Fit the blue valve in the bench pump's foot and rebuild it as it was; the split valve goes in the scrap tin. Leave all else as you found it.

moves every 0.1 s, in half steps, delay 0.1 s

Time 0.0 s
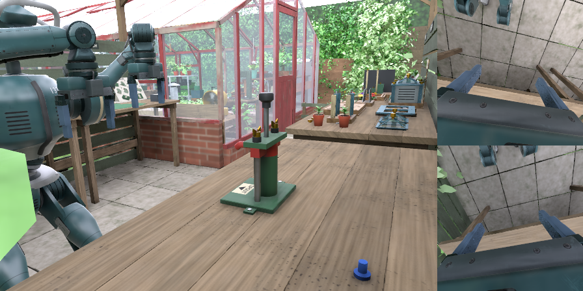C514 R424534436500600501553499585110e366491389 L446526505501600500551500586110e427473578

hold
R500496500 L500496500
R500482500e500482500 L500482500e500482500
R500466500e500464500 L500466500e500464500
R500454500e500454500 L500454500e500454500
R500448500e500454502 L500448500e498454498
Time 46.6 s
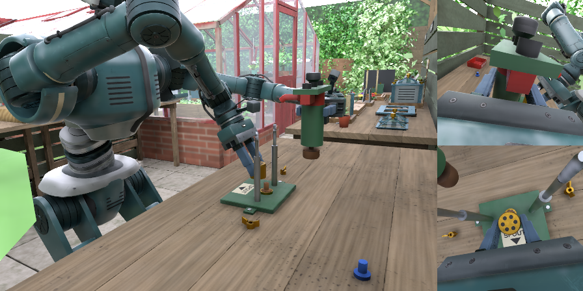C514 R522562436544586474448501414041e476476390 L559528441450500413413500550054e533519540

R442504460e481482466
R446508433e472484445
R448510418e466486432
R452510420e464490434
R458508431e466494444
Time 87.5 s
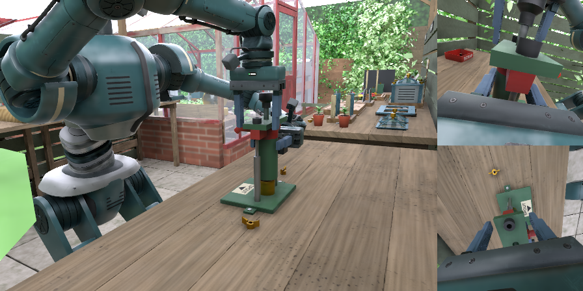C514 R522532422500600501414500552074e465468375 L530546432451500413413500549054e528526546

R498484500
R498476500500494500500
R500474500500484500500
R500476500500468500500
R498480500500452500500
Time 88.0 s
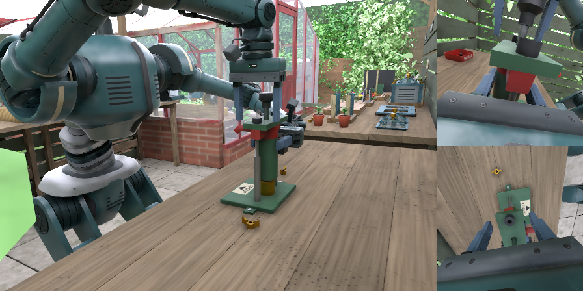C514 R522527422500600501409500540074e464466375 L530545432451500413413500549054e528526546

R498484500500438498460
R498488500500430498500
R498492500500428500500
R500494500498428500500
R500492500500428500500
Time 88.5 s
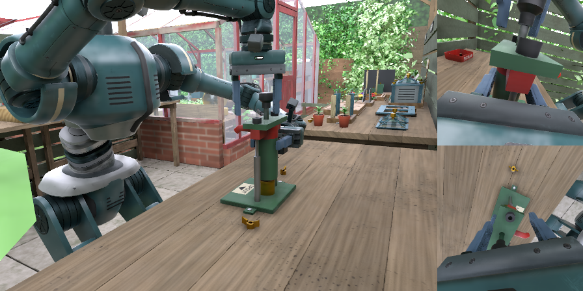C514 R522524422500600501402500478074e465469374 L530545432451500413413500549054e528526546

R498494500500428500500
R498496500500430500500
R498496500500434500500
R498496500500444500500
R498496500500456500500
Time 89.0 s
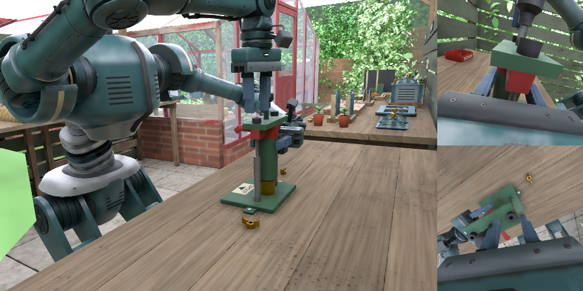C514 R522523421500600501433500426034e466472373 L530545432451500413413500549054e528526546

R498498500500468498500
R500498500500478498500
R500498500500488500500
hold
hold
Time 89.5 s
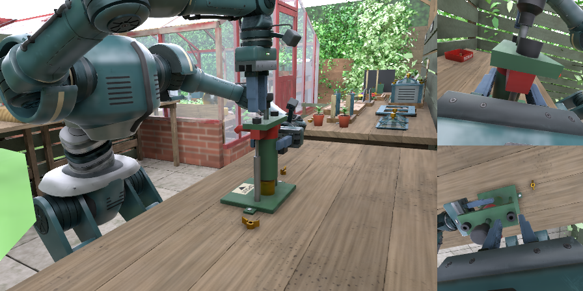C514 R522522421500600501448501415034e466473372 L530545432451500413413500549054e528526546

R498500500500500500500
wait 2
R496508501
R496516501
R496522499
R496524499
R498518500
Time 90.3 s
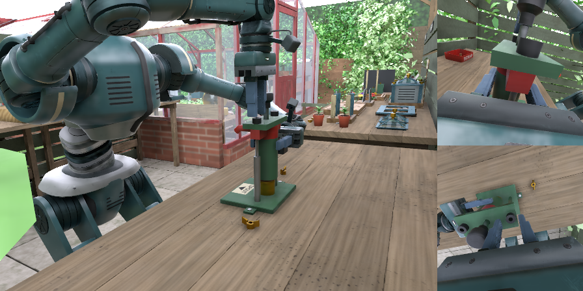C514 R522526421500600501448501415034e466475371 L530545432451500413413500549054e528526546

R500510500
hold
R498502500
R498500500500500500481
hold
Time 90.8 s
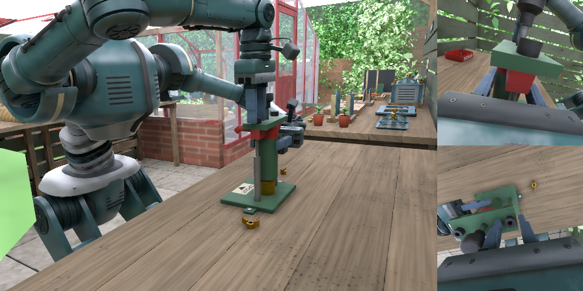C514 R522529421500600500448500415034e466476371 L530545432451500413413500549054e528526546

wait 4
R498498502500500500494
hold
hold
R500500500
hold
hold
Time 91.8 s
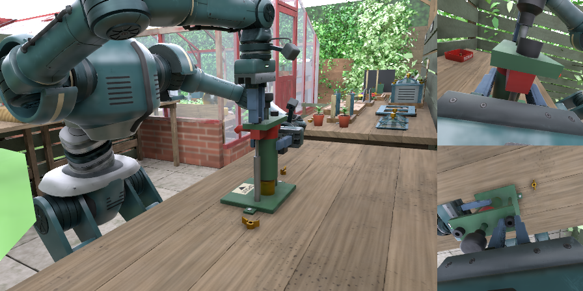C514 R522529421500600501448500415019e466476371 L530545432451500413413500549054e528526546

hold
hold
R496500501
hold
R498498500
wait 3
R498500500500500498513
hold
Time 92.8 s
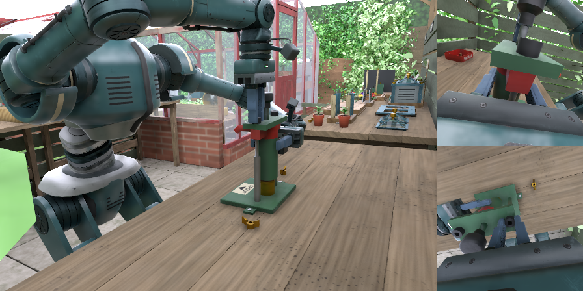C514 R522529421500600500448501415023e466476371 L530545432451500413413500549054e528526546

R498498500500500500500
hold
R500494500
R498484500
R495476495
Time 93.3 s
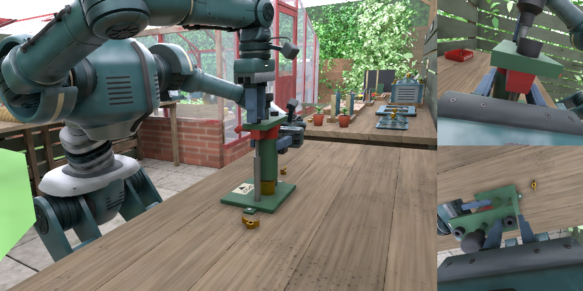C514 R522527421500600501448501415032e466475371 L530546432451500413413500549054e528526546

R490476483
R479488467500500500495
R468508448
R461522435
R458528429
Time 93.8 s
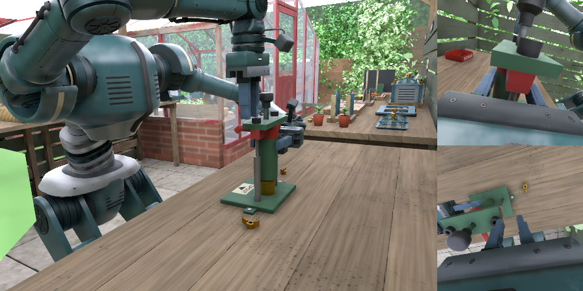C514 R515527411500600501448501415027e458475361 L530545432451500413413500549054e528526546

R461528435
R466522446
R474516461
R484510476
R492506487
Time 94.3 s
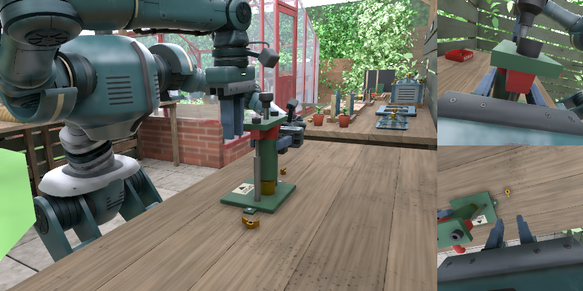C514 R507532398500600501448501415027e448479351 L530545432451500413413500549054e528526546

hold
hold
hold
R498498500
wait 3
R502510500e502500502 L498498500
R506524499e504504501 L498500502
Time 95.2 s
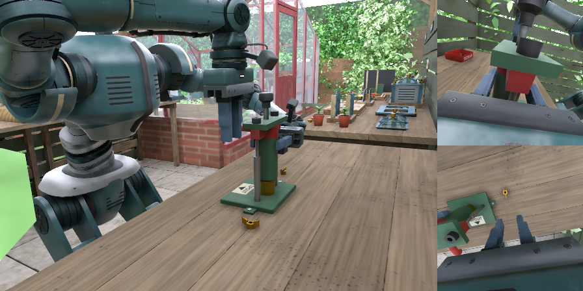C514 R507533397500600501448501415027e448479351 L530546432451500413413500549054e528526546

R512544500 L498502502
R516564500 L500500500
R520584497 L500498500
R522594497
R522592499
